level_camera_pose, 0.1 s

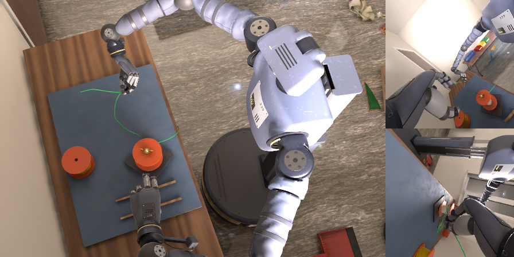R -245 1405 703, -29 57 -77, 95 6 -31, 0, tips 15 41 125, 23 49 125, 6 49 126, -10 43 56, -22 42 51. L -110 1124 246, -20 87 46, 2 47 -88, 55, tips 15 -12 124, 24 -82 125, 7 -82 125, -10 -40 66, -21 -39 60. Base. Camera 2355, 1 93 36, 100 -1 0
R439851426471557423595506469000t500500500i500500500m500500500r500500500l500500500 L473781311480587546502547412055t500500500i500500500m500500500r500500500l500500500 B500500500

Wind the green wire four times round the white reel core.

R435850424464548420591500459000t501514496i499494498m499494497l501499500 L473781311480587546502547412056m500499500
